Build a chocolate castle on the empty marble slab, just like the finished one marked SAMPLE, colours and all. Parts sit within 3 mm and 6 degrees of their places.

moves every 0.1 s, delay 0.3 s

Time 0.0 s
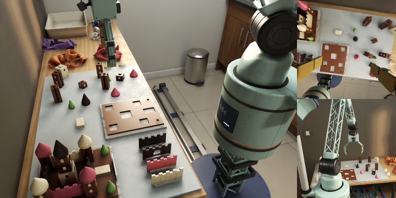C537 R462602458500600500472500596176e531423447

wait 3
R500499500e505503499
Re509506499
Re510507498
Re510508498
Re511509498
Re512511498
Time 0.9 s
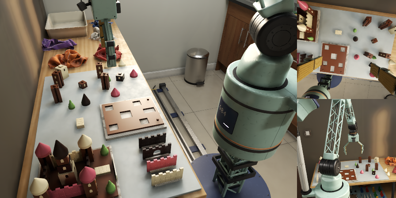C537 R462602458500600500472500596176e534425446

Re513512498
R500500500e514513498
Re514514498
Re513514498
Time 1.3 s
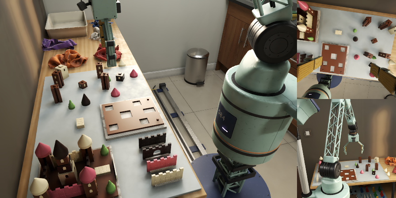C537 R462602458500600500472500596176e540430445

Re512514498
Re512514498
Re512515498
Re512516498
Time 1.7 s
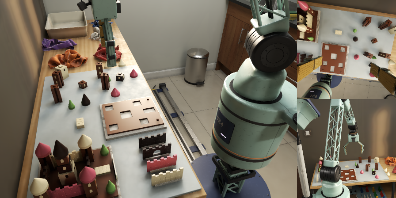C537 R462602458500600500472500596176e546435444

Re512516498
R500501500e511516498
Re509514498
Re507511499
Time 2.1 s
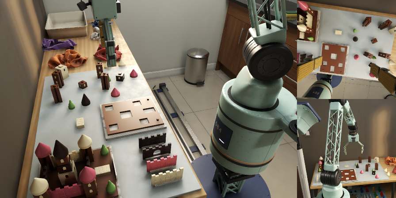C537 R462602458500600500472500596176e552442444

Re505508499
Re503507499
R500502500
hold
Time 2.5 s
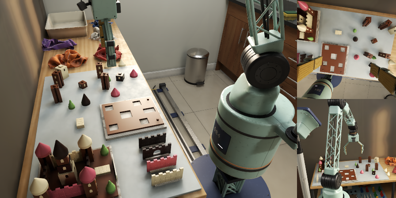C537 R462602458500600500472500596176e556447443

hold
hold
R492503506500501500460
R483507514500503500460
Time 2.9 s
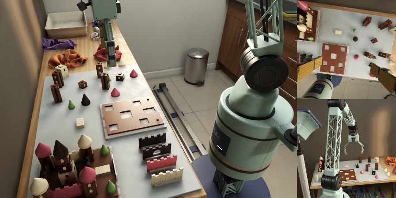C537 R462602458500600500472500596176e556448443

R472513523500505500460
R465515530500507500460
R459518535500510500460
R456519537501512501460
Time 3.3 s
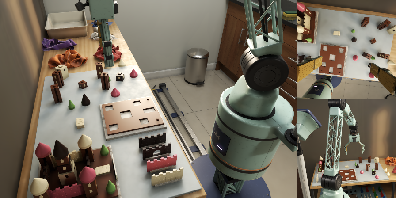C537 R457604462500600500475500597166e548451446

R455519538501513502460
R454519539502514502460
R454519539502515502460
R454519538502515502471
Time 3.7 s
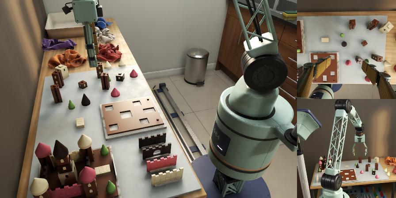C537 R438612477502600499491501600108e529462456

R455519539502515502500
R454520538502515503500
R454520539502515503500
R454519538502514503500
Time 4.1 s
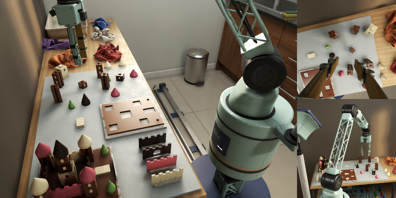C537 R418620493503600499513501599058e510476466

R454519538502512503500
R456519537502511503500
R461520533502509503500
R468521526502506503500
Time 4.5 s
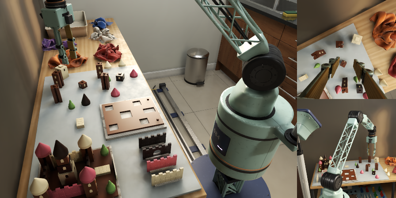C537 R398628510502600498535501594058e494494476

R480518517502503503500
R491515507
R497507502
R499501500
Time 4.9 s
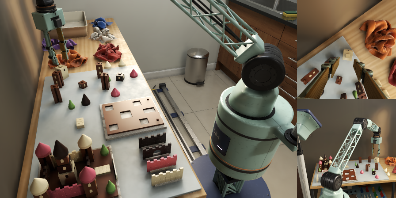C537 R382637523502600499545500589058e483511484

hold
hold
R501507499
R501514498
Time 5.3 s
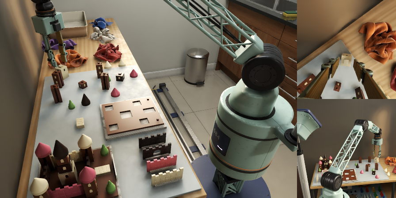C537 R381640524500600500546500589058e483511484

R501521499
R501523500
R500519500
R500511500
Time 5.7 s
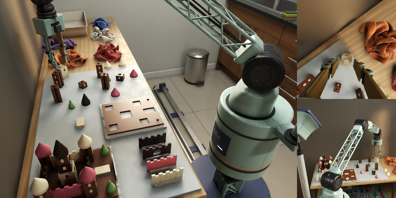C537 R381644523500600500546500589058e482513484

R500504500
R500501500
hold
R500499500500500500483
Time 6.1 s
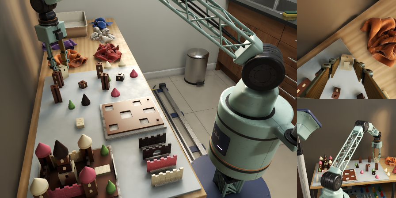C537 R382651523500600500546500589058e480515485

hold
hold
hold
hold
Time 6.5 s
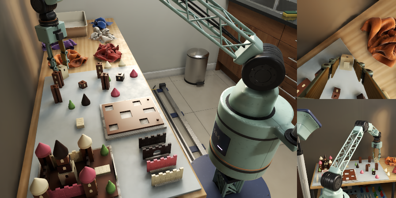C537 R381651523500600500546500589052e480515484

hold
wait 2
R500492500
R501482499
R507472493500499500500
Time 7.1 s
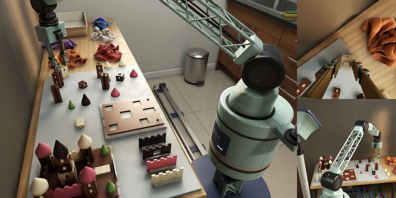C537 R382651523500600500546500589043e480515484

R515470486500498500500
R526474476500496500500
R536482467500494499500
R541491461500492499500
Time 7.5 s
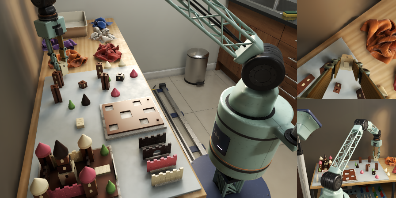C537 R385641520499600500544500590043e485507482

R543496459499491499500
R545499459499490498500
R545499460499489497500
R544499459499489497500
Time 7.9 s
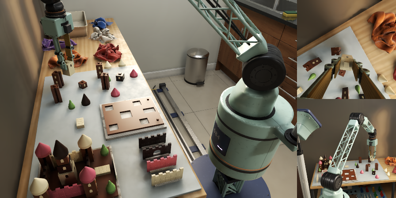C537 R402637504498600501534500594043e498488472

R544499459499488498500
R544500459499487498500
R544500460498488497500
R543500460498488497500
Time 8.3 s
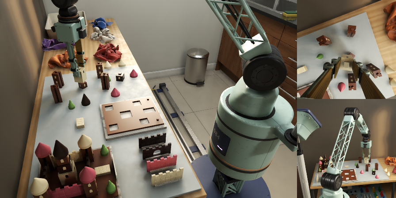C537 R422637487498600501517499599043e510475462

R543500459499488497500
R544499459499488497500
R544500460499489497500
R544500460498489498500
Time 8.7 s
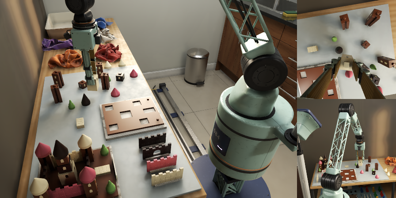C537 R441637469498600501498499600043e522465452

R543500459498490498500
R543499460498491498500
R541500462498492498500
R534504469498494497500
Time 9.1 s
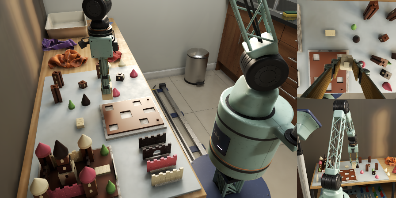C537 R461637452498600501482498598043e533458443

R525509476499496497500
R514513486
R506514494
R501512499
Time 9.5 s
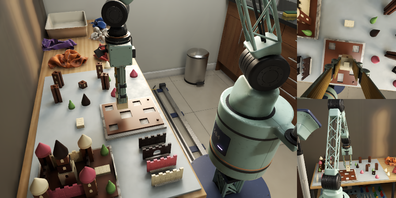C537 R476639438498600502472498596043e540454436

R500507500498500499500
hold
hold
hold
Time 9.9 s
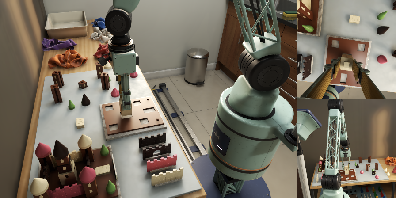C537 R478644436500600500472500596043e536456435

R500501500
R500504500
R499505500
R500505500
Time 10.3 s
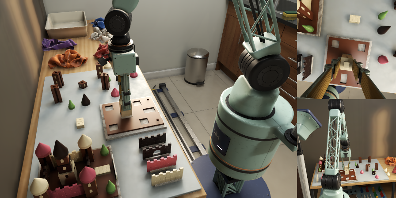C537 R478644436500600500472500596043e535456436

R500504500
R500505500
R500504500
R500502500
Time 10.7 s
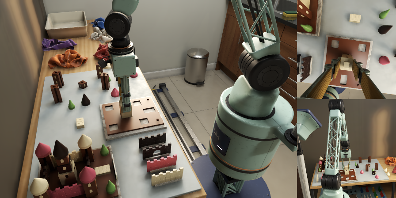C537 R478647436500600500472500596043e533458436

hold
hold
R500500500500500500513
hold
hold
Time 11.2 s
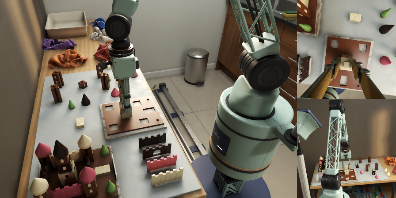C537 R478648436500600500472500596043e532458436

hold
hold
hold
R500492500
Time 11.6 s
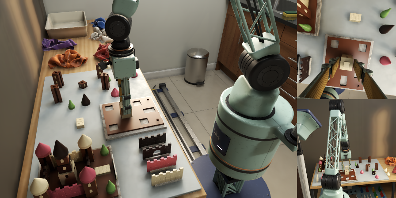C537 R478648436500600500472500596056e532458436

R499482500
R496471503
R489467507500501500490
R478471516500503500500
R466480524500504499500
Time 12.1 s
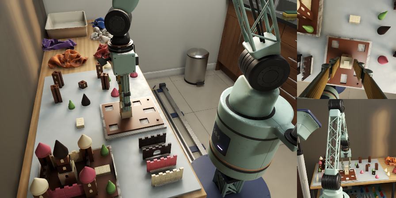C537 R477641437500600500472500596056e538455436

R456490530500505499500
R452496533501506500500
R450500535501507501500
R451501535501508501500
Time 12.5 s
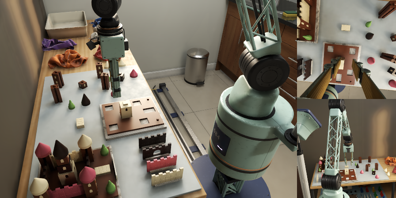C537 R464631446500600499477501597046e538455440

R451502535501508501500
R451502534502508501500
R451502535502509502500
R451502535502509502500
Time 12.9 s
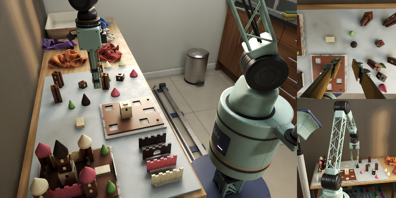C537 R442630461502600498488502599046e524464448

R450502535501509502500
R450502534501509502500
R451501535502508502500
R451502535502507503500
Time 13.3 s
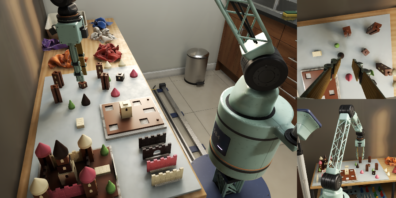C537 R420631475502600499502501600046e510474456

R451503534502507503500
R453503533501506502500
R459505528501504502500
R468509523502503503500
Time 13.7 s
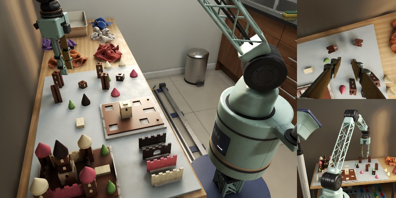C537 R399631490502600499513501599046e496488464

R481511513502502503500
R491513506
R497508502
hold
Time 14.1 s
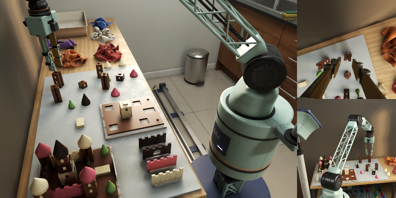C537 R385634499502600499518500598046e487500470

hold
hold
R500507500
R499515500
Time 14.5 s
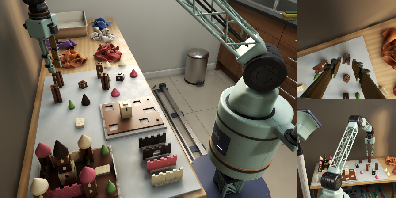C537 R384636500500600500518500598046e486500470

R499522500
R500524500
R500518500
R500510500
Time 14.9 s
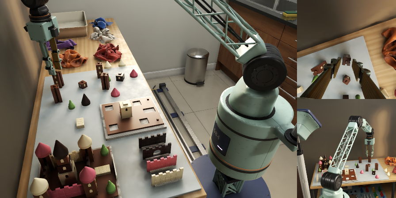C537 R384642500500600500518500598046e485503470

R500504500
hold
hold
R500499500500500500483
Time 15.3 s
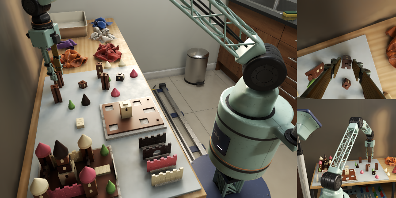C537 R384647500500600500518500598046e483505471

R500500500
hold
hold
hold
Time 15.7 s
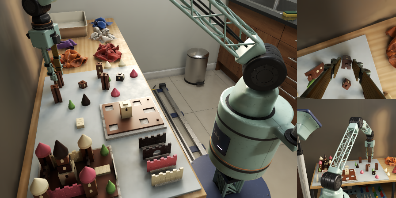C537 R384647500500600500518500598037e483505471

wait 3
R500491500
R501481499
R505470495500499500500
R510465489
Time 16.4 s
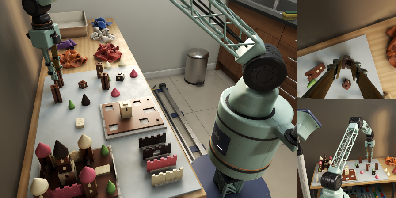C537 R384647500500600500518500598032e484504471

R522469478500498500500
R532478467500496500500
R538489460500495499500
R541495457499494498500
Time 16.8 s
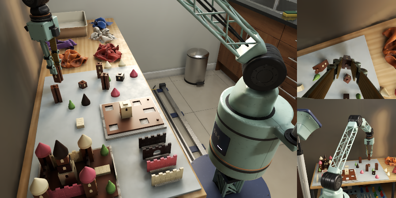C537 R387634496499600500517500599032e491494467

R543500456499493498500
R543499455499492498500
R543499455499492498500
R543500456499491498500
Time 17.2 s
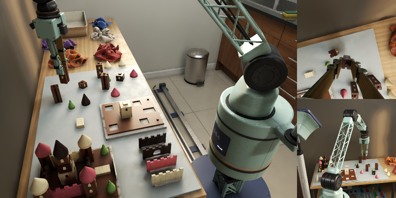C537 R405630479498600501509499600032e504479456

R543500456499491498500
R542500456499491498500
R542500455499492497500
R543500455498492497500
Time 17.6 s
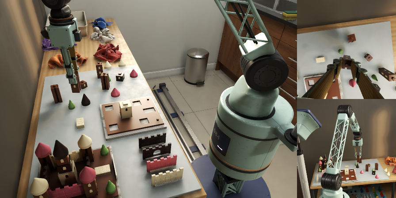C537 R424630459498600501496499600032e517468445

R543501455498492498500
R543500456498492498500
R542501456499493497500
R540502458499495498500
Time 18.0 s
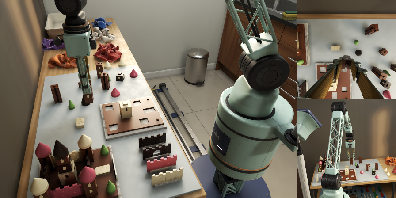C537 R443630440498600501483498599032e529460436

R533508465498496498500
R526514474498497498500
R513519486
R506517494
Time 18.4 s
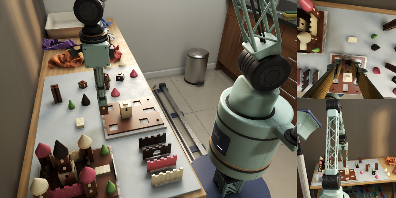C537 R461631422498600502474497597032e538455427

R501514499498500498500
R500508499
hold
hold
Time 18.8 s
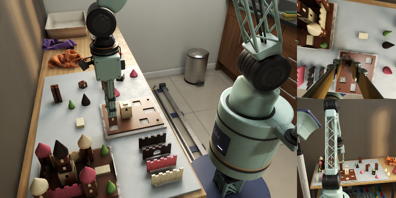C537 R467639416499600501472499596032e534458425

R500500500
hold
hold
R500502501
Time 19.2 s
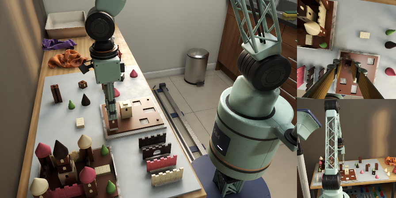C537 R467640416500600500472500596032e533458425

R500504501
R500506501
R500505500
R500505500
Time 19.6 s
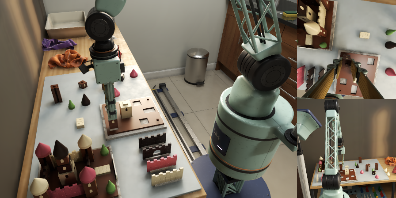C537 R467641416500600500472500596032e532458425

R500505500
R500504500
hold
hold
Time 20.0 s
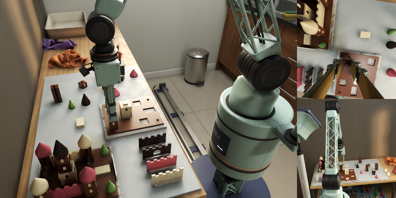C537 R467643416500600500472500596032e530460425

R500500500500500500512
hold
hold
hold
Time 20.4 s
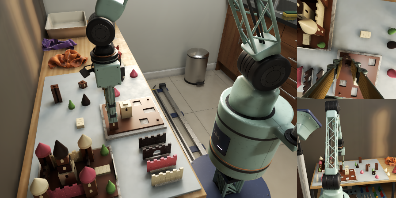C537 R467644416500600500472500596032e530460424

hold
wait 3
R500491500
R499482500
R495471503
